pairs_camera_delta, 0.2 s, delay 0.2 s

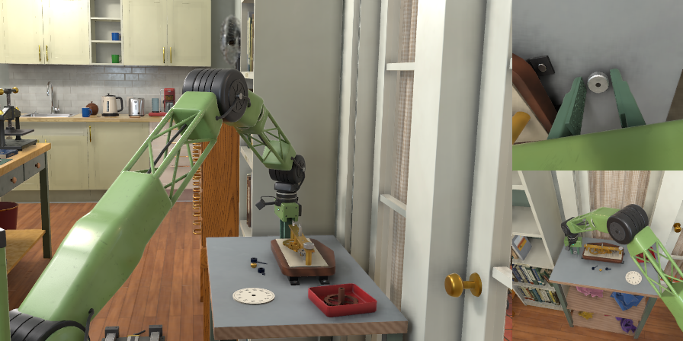R 90 230 1810, -2 99 17, -21 -17 96, 35. Base. Camera 526, 1 -99 -16

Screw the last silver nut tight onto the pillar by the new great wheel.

position x=+0 y=+0 z=+0 grip=-24 | base forward=+0 left=+0 turn_left=+0.0
